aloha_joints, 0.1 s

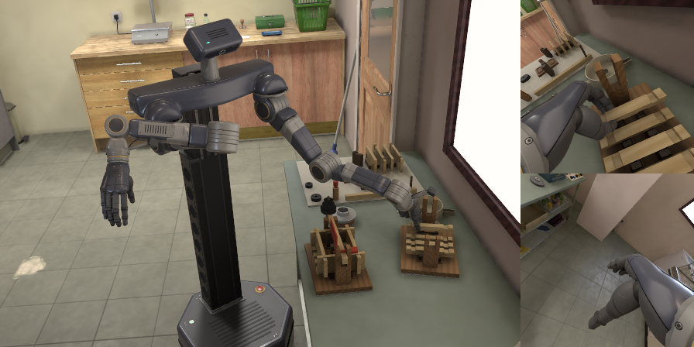R joints -11 106 65 121 -80 -97 -78, 322 -440 1151, 0 0 -100, 85 -53 0, 96, tips 15 -12 123, 21 106 124, 4 106 125, -13 107 122, -28 104 102. L joints 17 55 -11 33 -31 -95 128, 581 477 861, 23 22 -95, 70 -72 0, 15, tips 15 -31 124, 23 -61 125, 6 -61 126, -10 -43 56, -22 -41 51. Torso joints 609. Base. Camera 1590 -725 1908, -76 44 -48, 53 85 -7
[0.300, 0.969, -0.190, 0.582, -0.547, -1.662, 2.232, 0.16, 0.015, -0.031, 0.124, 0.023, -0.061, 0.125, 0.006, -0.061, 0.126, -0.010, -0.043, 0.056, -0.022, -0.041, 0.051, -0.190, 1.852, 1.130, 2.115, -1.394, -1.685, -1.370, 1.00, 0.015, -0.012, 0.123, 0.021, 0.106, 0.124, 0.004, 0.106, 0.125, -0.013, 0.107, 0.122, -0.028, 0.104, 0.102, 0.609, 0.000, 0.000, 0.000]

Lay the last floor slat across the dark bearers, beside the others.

[0.299, 0.963, -0.188, 0.565, -0.547, -1.640, 2.244, 0.01, 0.018, -0.055, 0.116, 0.022, -0.049, 0.121, 0.005, -0.050, 0.121, -0.010, -0.042, 0.056, -0.021, -0.041, 0.051, -0.190, 1.851, 1.130, 2.115, -1.394, -1.685, -1.370, 1.00, 0.015, -0.012, 0.123, 0.021, 0.106, 0.124, 0.004, 0.106, 0.125, -0.013, 0.107, 0.122, -0.028, 0.104, 0.102, 0.609, 0.000, 0.000, 0.000]
